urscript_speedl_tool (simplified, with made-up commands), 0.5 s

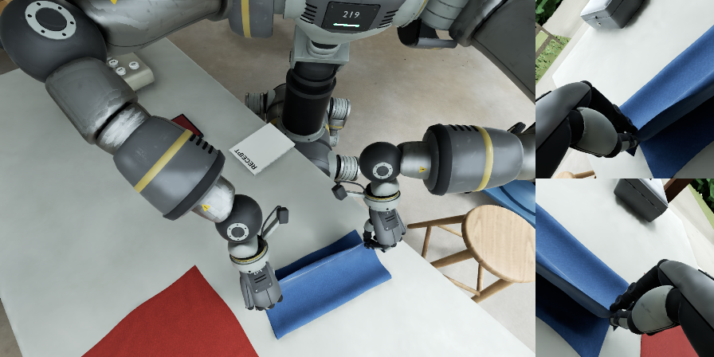R 22 543 57, 0 100 0, 41 0 -91, 0, tips 13 34 105, 19 44 106, 3 40 105, -10 38 103, -24 40 91. L 246 542 157, 0 100 0, -41 0 91, 0, tips 11 -34 105, 17 -44 106, 2 -42 106, -10 -39 103, -23 -40 91. Camera 595, 4 87 50, 100 -4 0

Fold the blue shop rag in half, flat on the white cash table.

right: speedl(in_tool([0.003, -0.036, 0.058, 0.00, 0.00, 0.00]), a=5)
right: rq_move(255)
right: set_thumb([0.000, 0.000, 0.000])
right: set_index([0.000, 0.000, 0.000])
right: set_middle([0.000, 0.000, 0.000])
right: set_ring([0.000, 0.000, 0.000])
right: set_little([0.000, 0.000, 0.000])
left: speedl(in_tool([-0.001, 0.032, 0.058, 0.00, 0.00, 0.00]), a=5)
left: rq_move(255)
left: set_thumb([0.000, 0.000, 0.000])
left: set_index([0.000, 0.000, 0.000])
left: set_middle([0.000, 0.000, 0.000])
left: set_ring([0.000, 0.000, 0.000])
left: set_little([0.000, 0.000, 0.000])
